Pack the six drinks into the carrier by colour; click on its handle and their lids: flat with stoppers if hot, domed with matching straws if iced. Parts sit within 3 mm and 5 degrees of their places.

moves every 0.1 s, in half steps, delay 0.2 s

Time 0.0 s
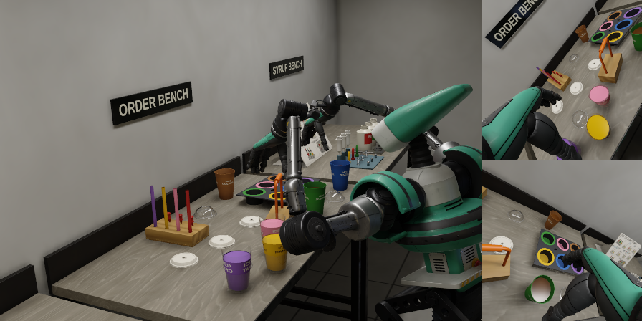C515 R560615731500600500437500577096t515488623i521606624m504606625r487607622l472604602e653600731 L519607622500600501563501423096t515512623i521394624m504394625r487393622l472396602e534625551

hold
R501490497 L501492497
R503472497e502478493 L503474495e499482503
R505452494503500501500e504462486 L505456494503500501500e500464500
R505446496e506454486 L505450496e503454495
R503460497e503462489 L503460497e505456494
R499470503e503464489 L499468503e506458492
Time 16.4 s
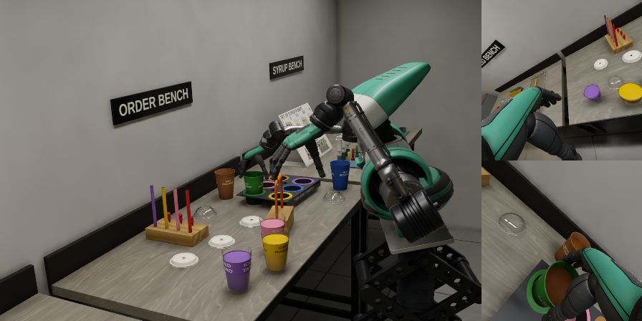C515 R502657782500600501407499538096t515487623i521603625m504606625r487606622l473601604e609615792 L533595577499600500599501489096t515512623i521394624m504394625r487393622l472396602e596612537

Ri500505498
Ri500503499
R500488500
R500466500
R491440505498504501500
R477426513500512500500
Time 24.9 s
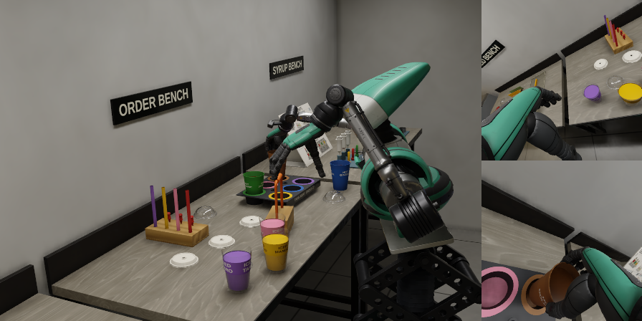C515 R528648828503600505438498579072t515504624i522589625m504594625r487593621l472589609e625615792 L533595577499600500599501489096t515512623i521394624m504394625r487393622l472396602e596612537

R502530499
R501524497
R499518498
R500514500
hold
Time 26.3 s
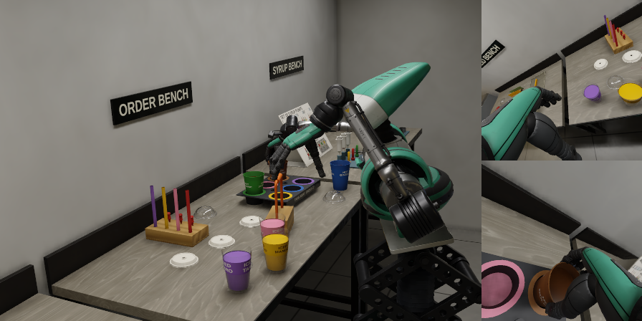C515 R528657828503600505438498579075t516503624i522590625m504595625r487594622l472589609e626615792 L533595577499600500599501489096t515512623i521394624m504394625r487393622l472396602e596612537

Rt500498500i500503500m500503500r500503500l500504499
Rt499491500i499510500m500508500r500508500l500508497
Rt499484497i499514498m500509500r500509500l500512494
Rt500487498i499510499r500508500
Rt500494499r500505500l499508496
hold
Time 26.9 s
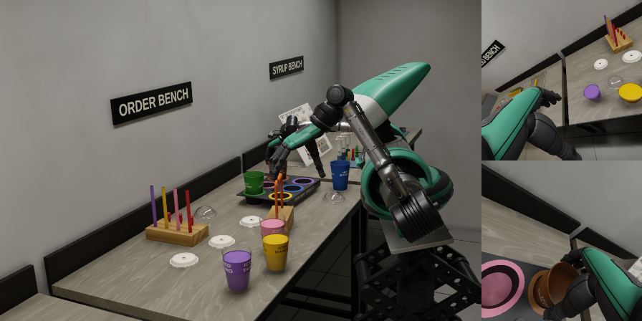C515 R528657828503600505438498579094t515493624i521601625m504603625r487602622l473596606e626615792 L533595577499600500599501489096t515512623i521394624m504394625r487393622l472396602e596612537

Rt500502501
hold
hold
hold
hold
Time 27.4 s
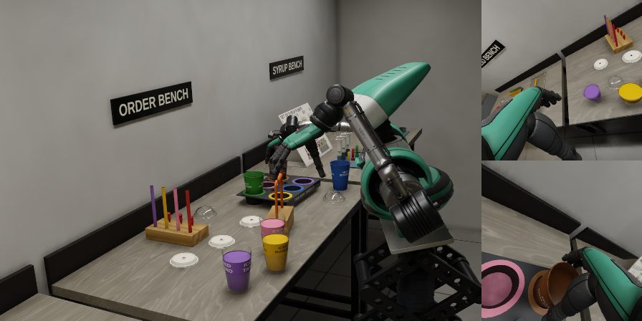C515 R528657828503600505438498579096t515487623i521606624m504606625r487607622l472604603e626615792 L533595577499600500599501489096t515512623i521394624m504394625r487393622l472396602e596612537

R500488500
R500466500
R495452483500498500500
R487456452500492500500
R477470419500486500500
R471482400500482500500
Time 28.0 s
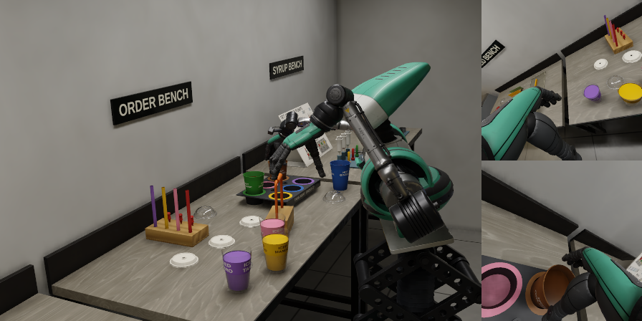C515 R527651826503600505437498578096t515488623i521606624m504606625r487607622l472604602e625615792 L533595577499600500599501489096t515512623i521394624m504394625r487393622l472396602e596612537

R468488389500480500500
R466492385499480498500
R466494385499480498500
R467496387500478500500
R469496386500478500500
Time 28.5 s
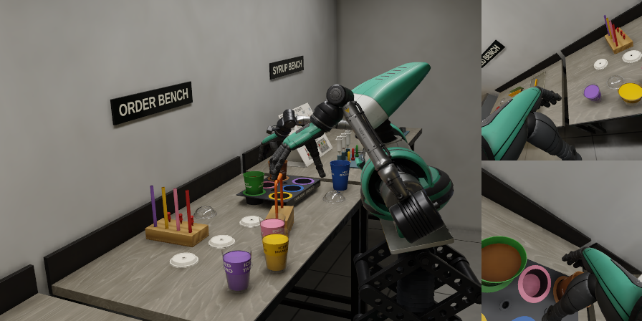C515 R521647803502600506427497568096t515488623i521606624m504606625r487607622l472604602e622615792 L533595577499600500599501489096t515512623i521394624m504394625r487393622l472396602e596612537

R469496386498480501500e449494499
R466498385498480501500e443488499
R467498387498480501500e437486494
R467500387500478500500e434486491
R467500387500478500500
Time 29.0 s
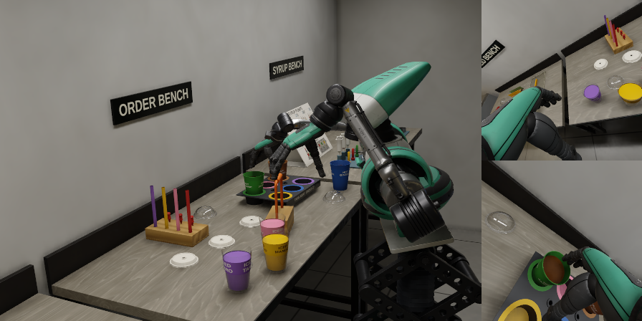C515 R513646774501600506416497554096t515488623i521606624m504606625r487607622l472604602e611613792 L533595577499600500599501489096t515512623i521394624m504394625r487393622l472396602e596611536

R467496387500480500500
R469498386500480500500
R469498386498480501500
R467500387498480501500
R467500387500480500500e420486458
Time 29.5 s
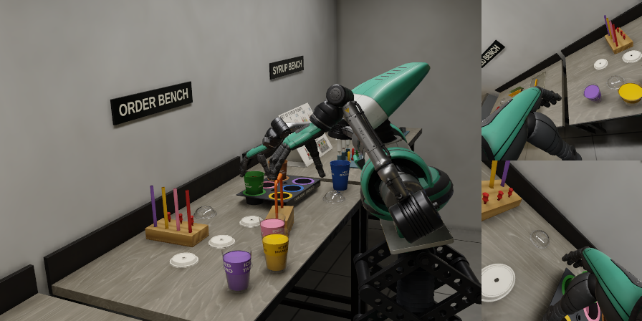C515 R505646745500600507408497538096t515488623i521606624m504606625r487607622l472604602e593610788 L533595577499600500599501489096t515512623i521394624m504394625r487393622l472396602e596612537

R466500385500480500500e423482453
R466498385500480500500
R469498386498478501500
R470500390498480501500
R470500396498480501500
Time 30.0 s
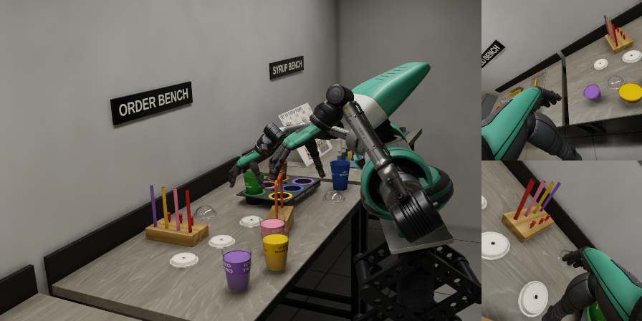C515 R496646717499600507402498522096t515488623i521606624m504606625r487607622l472604602e572607777 L533595577499600500599501489096t515512623i521394624m504394625r487393622l472396602e596612537

R473500406501484502500
R478500421501486502500
R485498446501490502500
R494498475
R499498496498498501500
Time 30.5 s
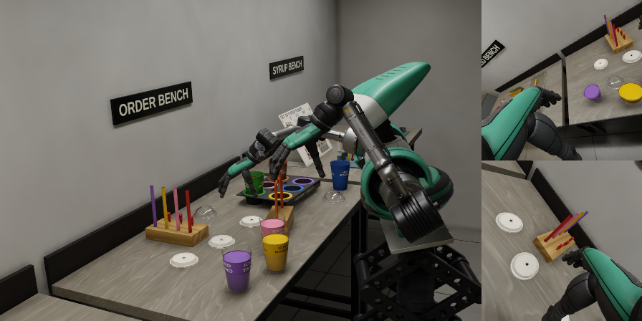C515 R489646690498600507400498505096t515488623i521606624m504606625r487607622l472604602e557606760 L533595577499600500599501489096t515512623i521394624m504394625r487393622l472396602e596612537

hold
hold
hold
hold
R500500500
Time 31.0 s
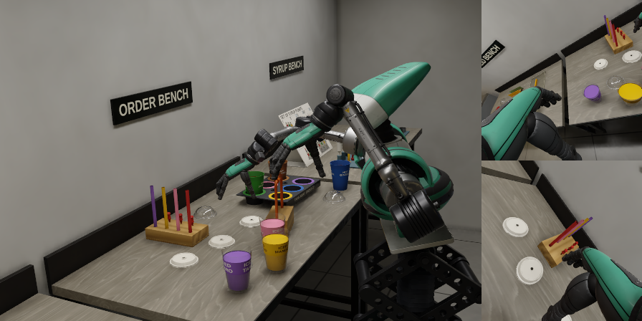C515 R489646688498600506400498503096t515488623i521606624m504606625r487607622l472604602e557606760 L533595577499600500599501489096t515512623i521394624m504394625r487393622l472396602e596612537

hold
R500502500
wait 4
B497505500
B492513500
B486523500
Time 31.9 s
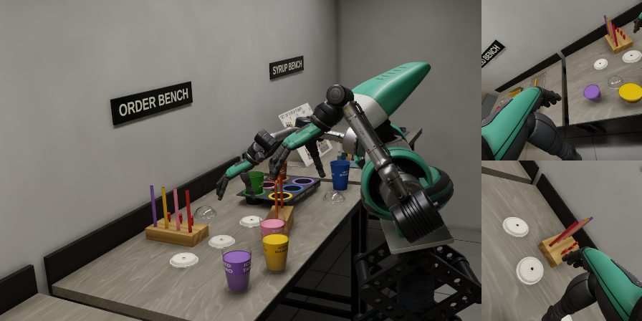C515 R488647688498600506400498504096t515488623i521606624m504606625r487607622l472604602e556606760 L533595577499600500599501489096t515512623i521394624m504394625r487393622l472396602e596612537

B481531500
B477537500
B475540500
B475540500
B477538500
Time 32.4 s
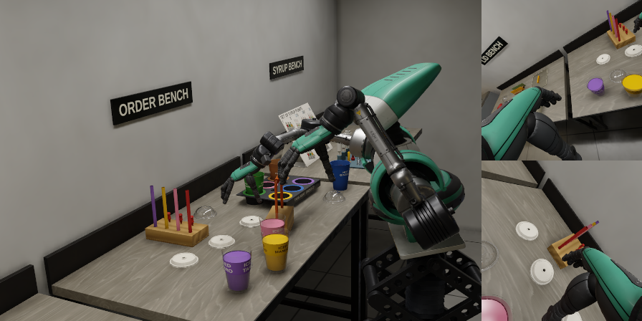C515 R495646674498600506400498503096t515488623i521606624m504606625r487607622l472604602e564606743 L539595562499600500599501489096t515512623i521394624m504394625r487393622l472396602e604612520

B480533500
B484527500
R499500504 B489518500
B495509500
hold
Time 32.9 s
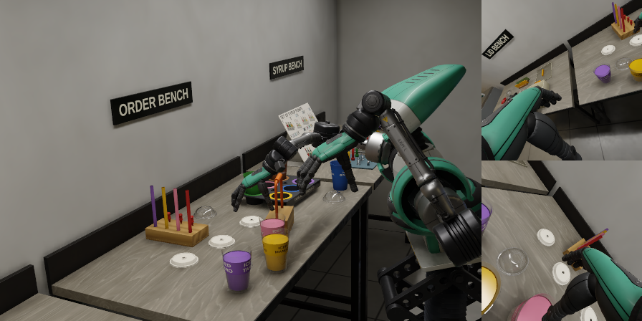C515 R504646655498600506400498503096t515488623i521606624m504606625r487607622l472604602e572606726 L548596544499600501599501489096t515512623i521394624m504394625r487393622l472396602e611612503

hold
hold
hold
hold
R496498480500496500500
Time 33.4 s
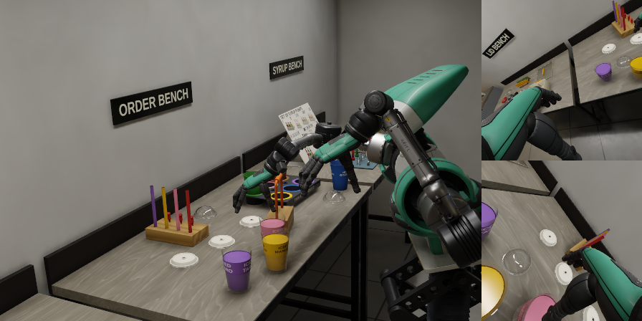C515 R504647655498600506400498504096t515488623i521606624m504606625r487607622l472604602e572606726 L548595544500600500599500489096t515512623i521394624m504394625r487393622l472396602e611612503

R489500459500494500500
R484500436497490499500
R481498420497486499500
R477498407497482499500
R476498396496480499500
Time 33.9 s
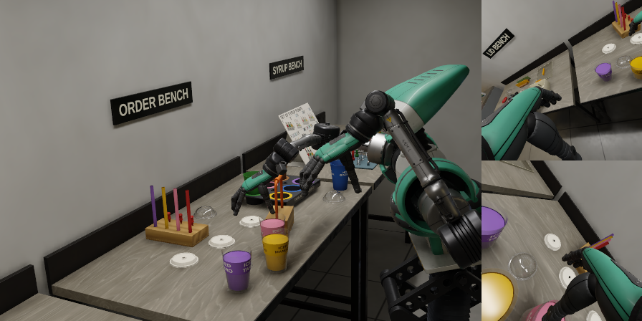C515 R502646646498600505400499498096t515488623i521606624m504606625r487607622l472604602e567606718 L548595543499600500599501489096t515512623i521394624m504394625r487393622l472396602e611612503

R475498391496478499500
R475498391496478501500
R473500391496480501500
R473500393496480499500
R476500401496480499500
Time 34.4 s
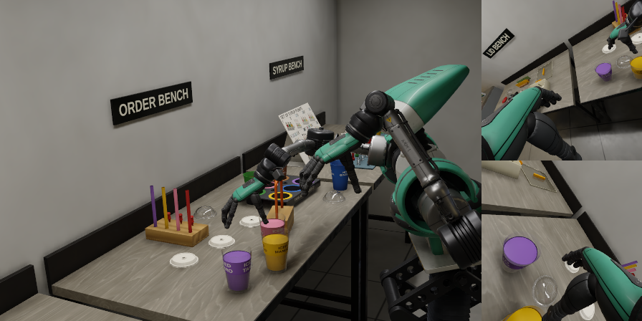C515 R497646622499600503402500482096t515488623i521606624m504606625r487607622l472604602e562606701 L548595543499600500599501489096t515512623i521394624m504394625r487393622l472396602e611612503

R479502412497484499500
R485510438498490501500
R490518461
R495516485
hold
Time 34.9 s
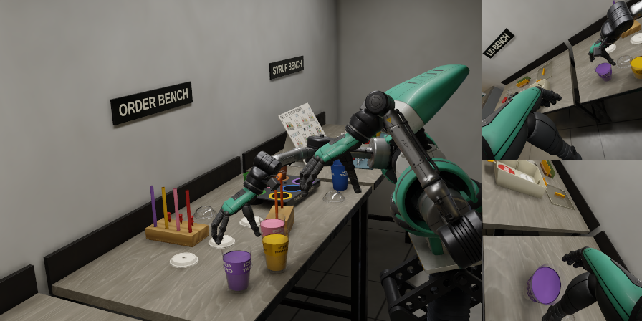C515 R491647599501600501405501468096t515488623i521606624m504606625r487607622l472604602e560607679 L548595543499600500599501489096t515512623i521394624m504394625r487393622l472396602e611612503

R500500500
hold
hold
R502512499
R503522501
R503530503
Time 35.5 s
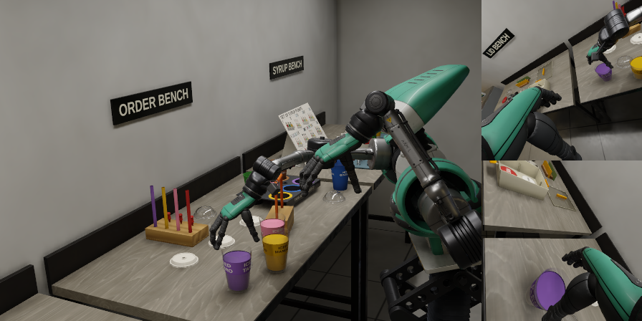C515 R491650597500600500405500468096t515488623i521606624m504606625r487607622l472604602e560609677 L548595543499600500599501489096t515512623i521394624m504394625r487393622l472396602e612612503

R501530502
R500526500
R500522500
hold
hold
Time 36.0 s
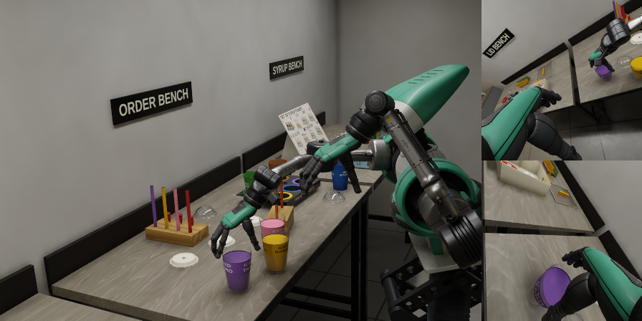C515 R491657597500600500405500468096t515488623i521606624m504606625r487607622l472604602e560612678 L548595543499600500599501489096t515512623i521394624m504394625r487393622l472396602e611612503

hold
hold
R500500500
hold
hold
R501500502
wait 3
Rt500506501i500495501m500494500r501495500l500497502
hold
Rt500507501i500495501m500494500l500497502
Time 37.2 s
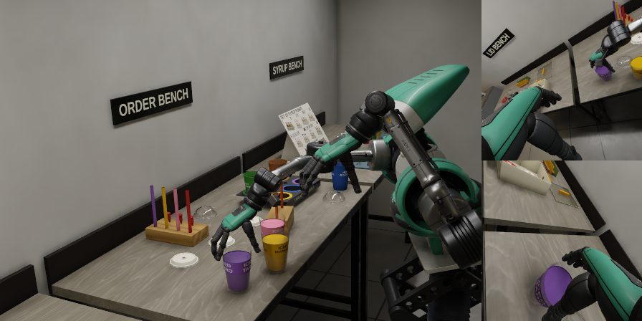C515 R491657597500600500405500468096t515488623i521606624m504606625r487607622l472604602e560612678 L548595543499600500599501489096t515512623i521394624m504394625r487393622l472396602e611612503

Rt500505501i500495500m500494500r500496500l501497502
Rt500499500i500495500m500494500r500496500l501496502
Ri500496500m500495501r500496500
Rt500498500i500501500m500499500r500495500l500497501
Rt500510503i500495501m500497500r500493500l500495502
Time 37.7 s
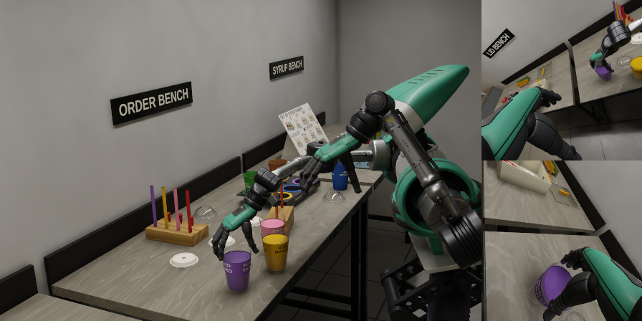C515 R491657597500600500405500468088t515493624i521596625m504596625r488599622l472598606e560612678 L548595543499600500599501489096t515512623i521394624m504394625r487393622l472396602e612612503

Rt500522504i500489502m500494500
Rt500530503i500484501m500492500
Rm500491500r500496500
Ri499485501m500490500
Rr500495500
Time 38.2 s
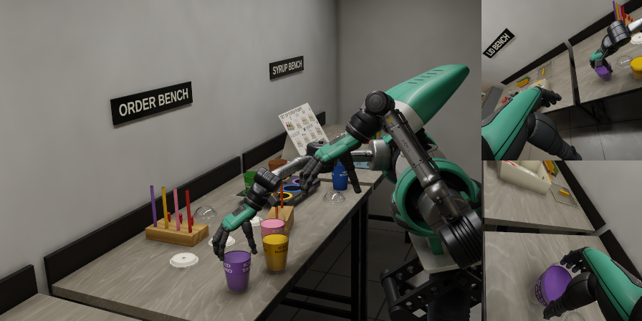C515 R491657597500600500405500468081t515499626i522594626m504595625r488593622l473593608e560612678 L548595543499600500599501489096t515512623i521394624m504394625r487393622l472396602e611612503

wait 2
R499480504
R499462511500502500500
R498446534498508501500
R498446561498514501500
R497454591500518500500
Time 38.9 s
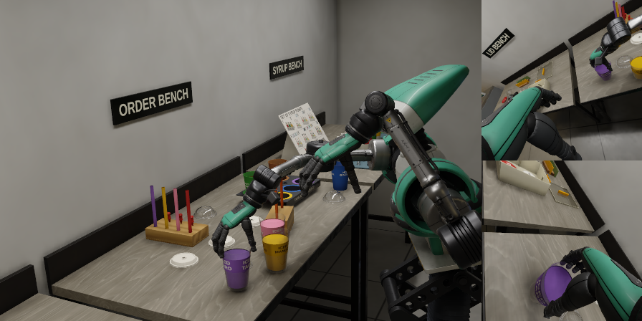C515 R490653599500600500405500469080t516499626i521594626m504595625r487592622l473593608e560609680 L548596543500600500599500489096t515512623i521394624m504394625r487393622l472396602e611612503

R496464608500520500500
R495474619500522500500
R494476621500524500500
R493482619501524497500t499524501r501495500
R493484619501524497500
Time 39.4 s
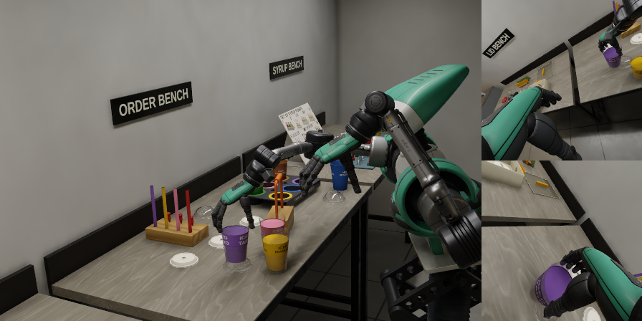C515 R489645620499600499401499483080t516499626i521594626m504595625r487592622l473593608e561606696 L548595543500600500599501489096t515512623i521394624m504394625r487393622l472396602e611612503

R494486621502522499500
R496488621500522500500
R496488621500522500500
R497488620500524500500
R500488621502524499500
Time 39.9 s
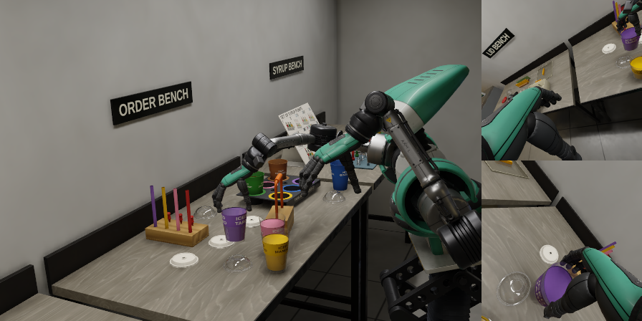C515 R487642650500600500400500504080t516499626i521593626m504594625r487591621l473593608e567605716 L548595543500600500599501489096t515512623i521394624m504394625r487393622l472396602e612612503

R504490620502522499500
R508490621502522499500
R512490620500522500500
R516490619500524500500t498524502i499487501m501491500
R520490617500522500500
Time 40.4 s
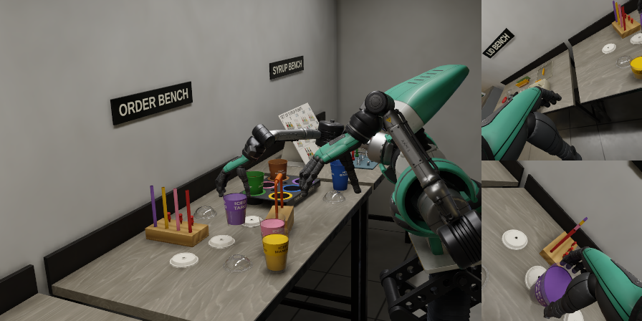C515 R487640684500600500403500526080t515499626i521593626m504594625r487591621l473593608e578605734 L548595543500600500599501489096t515512623i521394624m504394625r487393622l472396602e612612503

R524490618502522499500
R530490618502522499500
R536488617500524500500
R541488613500524500500
R544488610499524498500
